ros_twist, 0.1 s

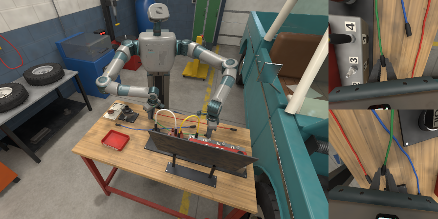R 509 -61 41, -13 -13 -98, 69 -72 1, 16. L 708 348 49, 1 5 -100, -99 13 0, 17. Base. Camera 1394 22 915, -74 2 -67, 3 100 0

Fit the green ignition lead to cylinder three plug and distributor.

right_twist: {linear: {x: 0.040, y: 0.060, z: 0.051}, angular: {x: 0.37, y: -0.47, z: -0.33}}
right_gripper: {position: 0.000}
left_twist: {linear: {x: 0.000, y: 0.016, z: 0.057}, angular: {x: -0.61, y: 0.05, z: 0.34}}
left_gripper: {position: 0.000}
cmd_vel: {linear: {x: 0.000, y: 0.000}, angular: {z: 0.00}}
